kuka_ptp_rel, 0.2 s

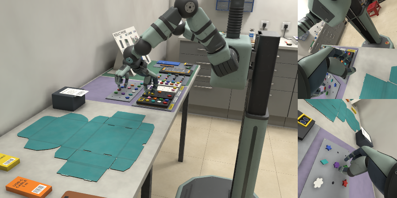R joints 108 3 54 68 23 -21 -68, 583 73 42, -1 0 -100, 46 89 0, 13, tips 13 21 104, 13 57 105, 5 36 62, -9 34 55. L joints 150 18 -24 107 -41 -66 -115, 373 286 116, -1 0 -100, 51 86 0, 21, tips 12 -23 105, 20 -56 105, 5 -56 106, -8 -34 55. Torso joints 686. Base. Camera 48 1477 557, 25 -90 -36, -96 -28 4

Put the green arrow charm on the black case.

R: PTP_REL {A1 -3.92, A2 -4.48, A3 -1.84, A4 -11.55, A5 0.04, A6 -2.87, A7 1.29}
R: GRIP(12.7)
L: PTP_REL {A1 0.07, A2 -0.06, A3 -0.02, A4 0.10, A5 0.01, A6 0.05, A7 -0.01}
L: GRIP(21.2)
